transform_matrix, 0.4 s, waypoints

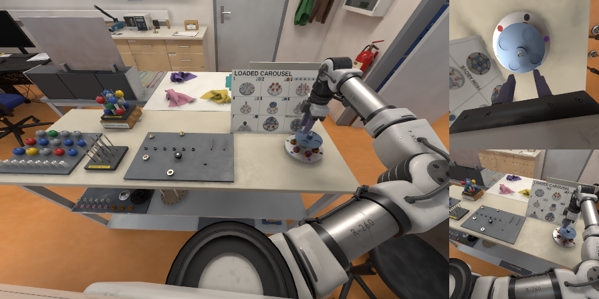R 751 -285 140, 0 0 -100, -100 5 0, 38. Base. Camera 248 6 544, 66 5 -75, 8 -100 0
matrix: -0.051 -0.999 0.003 0.751 -0.999 0.051 -0.001 -0.285 0.001 -0.003 -1.000 0.140; gripper: 0.038
base: 0.000 0.000 0.000

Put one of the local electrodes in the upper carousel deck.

matrix: -0.064 -0.998 0.003 0.763 -0.998 0.064 0.001 -0.132 -0.001 -0.002 -1.000 0.129
